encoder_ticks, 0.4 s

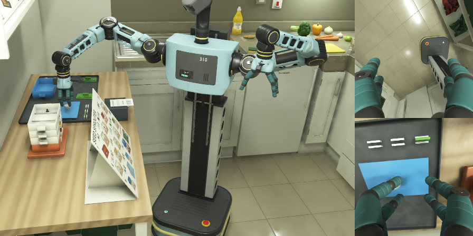R joints 49 113 -69 97 -76 71 140, 291 -611 87, 0 0 -100, 91 41 0, 38, tips 19 -27 131, 19 27 131, -19 27 131, -19 -27 131. L joints 35 109 7 132 -48 108 -50, 266 303 326, -1 1 -100, -8 -100 -1, 112, tips 19 66 131, 19 -66 131, -19 -66 131, -19 66 131. Torso joints 703. Base. Camera 1642 434 927, -83 -28 -49, -35 94 4
2605,3338,1264,3150,1178,2858,3643,38,19,-27,131,19,27,131,-19,27,131,-19,-27,131,2445,3289,2125,3552,1507,3276,1475,112,19,66,131,19,-66,131,-19,-66,131,-19,66,131,703,0,0,2048

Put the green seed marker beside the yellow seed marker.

2602,3320,1265,3125,1177,2862,3633,38,19,-27,131,19,27,132,-19,27,131,-19,-27,131,2398,3313,2160,3549,1516,3254,1472,112,19,66,131,19,-66,131,-19,-66,131,-19,66,131,703,-47,48,2090
